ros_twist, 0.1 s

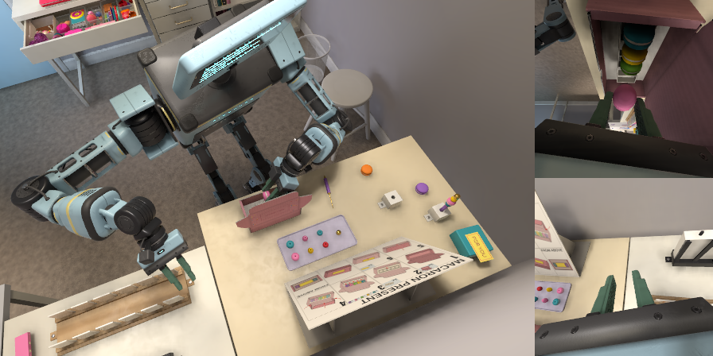R 531 -380 961, 73 1 -68, 0 -100 -2, 28. L 413 -43 845, -9 -64 -76, 93 -33 17, 36. Base. Camera 800 -257 1752, -42 24 -87, 58 81 -6

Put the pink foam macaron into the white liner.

right_twist: {linear: {x: 0.000, y: 0.000, z: 0.000}, angular: {x: 0.00, y: 0.00, z: 0.00}}
right_gripper: {position: 0.028}
left_twist: {linear: {x: 0.002, y: -0.064, z: -0.020}, angular: {x: -0.12, y: 0.16, z: 0.17}}
left_gripper: {position: 0.036}
cmd_vel: {linear: {x: 0.000, y: 0.000}, angular: {z: 0.00}}
